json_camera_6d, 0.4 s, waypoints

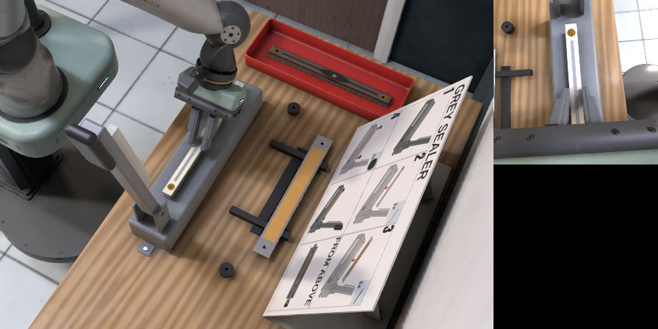R -84 -44 1180, -23 80 55, -88 -41 22, 17. Camera 1097, 0 -49 -87
{"arm": {"position": [-0.084, -0.044, 1.180], "rotation": [-0.403, 0.430, -0.808, -0.884, -0.409, 0.224], "gripper": 0.017}}

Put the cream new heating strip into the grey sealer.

{"arm": {"position": [-0.084, -0.042, 1.183], "rotation": [-0.404, 0.430, -0.807, -0.884, -0.409, 0.224], "gripper": 0.000}}
